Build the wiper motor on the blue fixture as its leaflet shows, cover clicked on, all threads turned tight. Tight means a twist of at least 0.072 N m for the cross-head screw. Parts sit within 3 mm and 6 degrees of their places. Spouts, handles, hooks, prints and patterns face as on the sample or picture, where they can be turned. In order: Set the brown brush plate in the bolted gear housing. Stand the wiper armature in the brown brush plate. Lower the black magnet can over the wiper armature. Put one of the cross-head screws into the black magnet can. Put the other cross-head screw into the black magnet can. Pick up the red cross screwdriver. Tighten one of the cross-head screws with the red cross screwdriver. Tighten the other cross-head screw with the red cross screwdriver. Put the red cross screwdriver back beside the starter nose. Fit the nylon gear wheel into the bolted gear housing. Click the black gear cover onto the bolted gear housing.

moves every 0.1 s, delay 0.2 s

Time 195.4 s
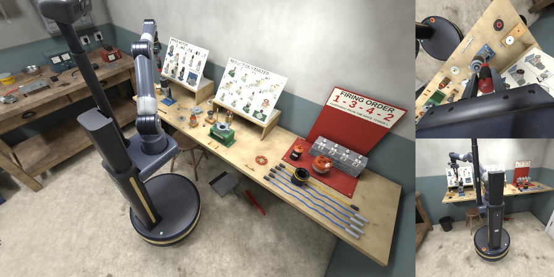C546 R410649580500600500468500595031e419596497

R501501498500553500500
R500501499500554500500
R500501499500555500500
R501501499500555500500
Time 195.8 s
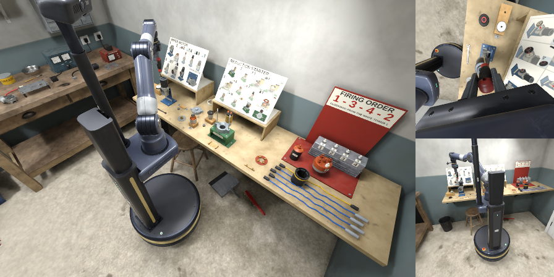C546 R410649580501600499538501593031e419597497

R501501499500556500500
R501501499500555500500
R500501499500556500500
R500501498501556500500
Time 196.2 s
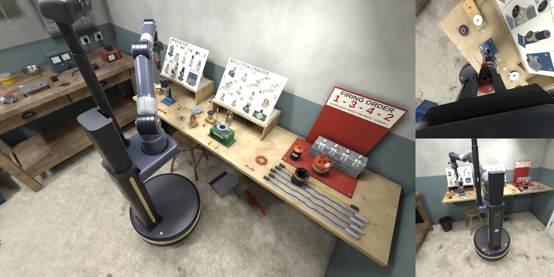C546 R410649580501600498589500545031e419597498

R501501498501556500500
R501501499500555500500
R501501500500555500500
R500501499500555500500
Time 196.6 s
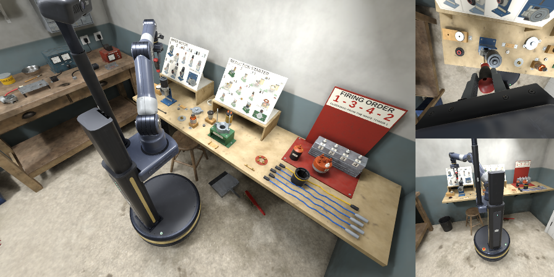C546 R410649580500600497589499455031e419598498

R501501499500555499500
R501501499500555499500
R501501499500555500500
R501501498500555499500
